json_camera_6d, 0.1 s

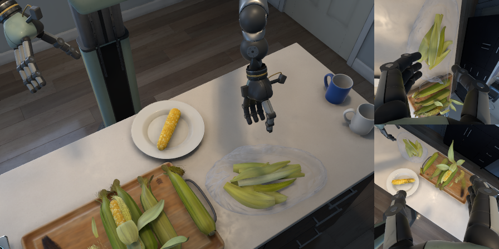R -322 -139 864, 57 75 33, -39 60 -69, 126, tips 0 -75 145, 23 74 147, 0 74 147, -23 74 147. L 231 -8 1078, 19 88 43, 32 36 -88, 62, tips 0 41 145, 23 -39 147, 0 -39 146, -23 -39 147. Camera 1063, -1 -60 -80
{"right": {"position": [-0.322, -0.139, 0.864], "rotation": [0.723, -0.264, -0.639, -0.393, 0.603, -0.694], "gripper": 0.126, "thumb": [0.000, -0.075, 0.145], "index": [0.023, 0.074, 0.147], "middle": [0.000, 0.074, 0.147], "ring": [-0.023, 0.074, 0.147]}, "left": {"position": [0.231, -0.008, 1.078], "rotation": [0.929, -0.303, 0.214, 0.319, 0.359, -0.877], "gripper": 0.062, "thumb": [0.000, 0.041, 0.145], "index": [0.023, -0.039, 0.147], "middle": [0.000, -0.039, 0.146], "ring": [-0.023, -0.039, 0.147]}}

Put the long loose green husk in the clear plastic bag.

{"right": {"position": [-0.322, -0.140, 0.864], "rotation": [0.723, -0.265, -0.638, -0.393, 0.601, -0.695], "gripper": 0.126, "thumb": [0.000, -0.075, 0.145], "index": [0.023, 0.074, 0.147], "middle": [0.000, 0.074, 0.147], "ring": [-0.023, 0.074, 0.147]}, "left": {"position": [0.214, -0.043, 1.069], "rotation": [0.904, -0.348, 0.248, 0.371, 0.353, -0.859], "gripper": 0.062, "thumb": [0.000, 0.041, 0.145], "index": [0.023, -0.039, 0.147], "middle": [0.000, -0.038, 0.147], "ring": [-0.023, -0.039, 0.147]}}
